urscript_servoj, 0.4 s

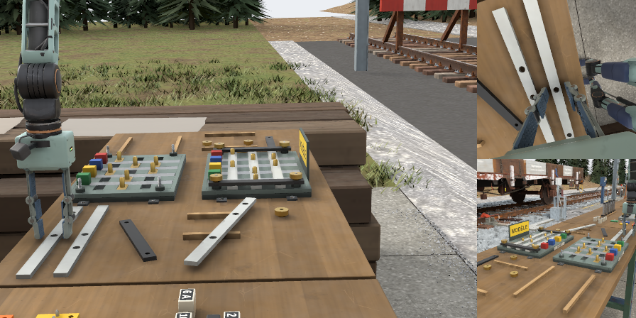R joints 3 42 -33 131 62 24 3, 325 -196 27, 0 -1 -100, -100 3 0, 42. Torso joints 438. Base. Camera 667 -1386 439, 2 97 -24, 100 -2 -2
servoj([0.0567, 0.7404, -0.5759, 2.2790, 1.0798, 0.4173, 0.0537])
rq_move(178)
set_torso([0.438])
set_base([0.000, 0.000, 0.0000])

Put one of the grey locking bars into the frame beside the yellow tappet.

servoj([0.0732, 0.7475, -0.5558, 2.2781, 1.0987, 0.4030, 0.0353])
set_base([0.000, 0.000, 0.0001])
